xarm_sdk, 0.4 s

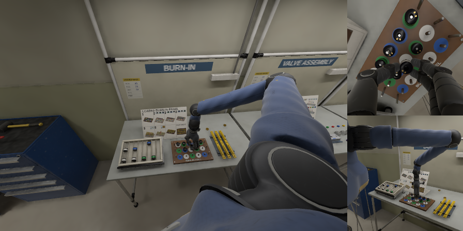R 510 -523 73, -1 1 -100, -100 -4 1, 24, tips 0 -23 176, 15 23 178, -15 22 178. Base. Camera 124 -61 892, 62 -45 -64, -59 -81 0
arm.set_servo_cartesian([510.5, -522.7, 73.2, 179.3, 0.3, -87.5])
arm.set_gripper_position(131)
arm.move_thumb(0.0, -23.3, 176.1)
arm.move_index(15.2, 23.2, 177.8)
arm.move_middle(-15.2, 22.2, 178.1)
base.move(0.0, 0.0, 0.0)

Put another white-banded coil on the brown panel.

arm.set_servo_cartesian([510.2, -523.1, 43.0, 179.4, 0.3, -87.5])
arm.set_gripper_position(47)
arm.move_thumb(0.0, -14.3, 173.1)
arm.move_index(15.2, 16.5, 175.9)
arm.move_middle(-15.2, 14.7, 176.0)
